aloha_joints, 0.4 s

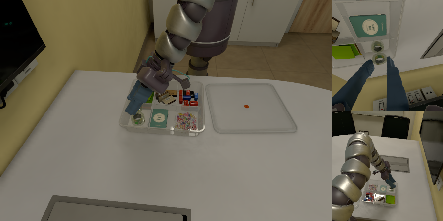R joints -18 22 -20 19 -33 11 123, 624 270 91, 49 -25 -84, 60 80 11, 47. Torso joints 265. Camera 807 678 550, -42 -53 -73, -77 64 -1
[-0.317, 0.384, -0.354, 0.327, -0.574, 0.198, 2.146, 0.41, 0.265]

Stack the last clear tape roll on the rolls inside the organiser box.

[-0.317, 0.388, -0.353, 0.325, -0.572, 0.199, 2.145, 0.35, 0.265]
